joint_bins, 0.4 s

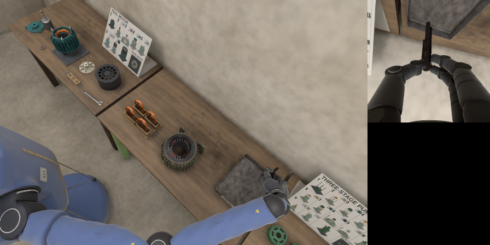R joints 106 42 -103 39 -55 36 -23, 1138 -544 247, 58 44 -68, -59 81 2, 5, tips 0 -14 176, 15 13 178, -15 13 178. Torso joints 482. Base. Camera 516 -570 1360, 28 38 -88, 88 -46 8

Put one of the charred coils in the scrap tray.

127 125 127 121 129 130 128 0 128 128 128 128 128 128 128 128 128 128 128 128 128
